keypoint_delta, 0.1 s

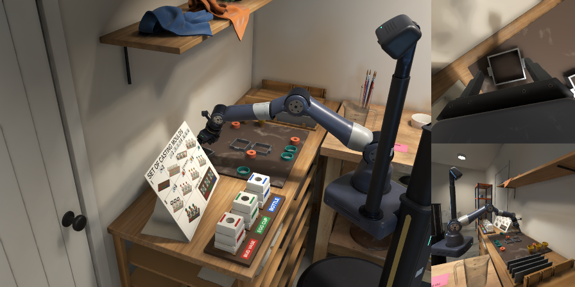R -69 981 1679, -36 88 30, 65 0 76, 92. Base. Camera 1050, 0 50 87, 100 1 0

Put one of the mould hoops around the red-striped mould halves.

R499507504489500487514500513
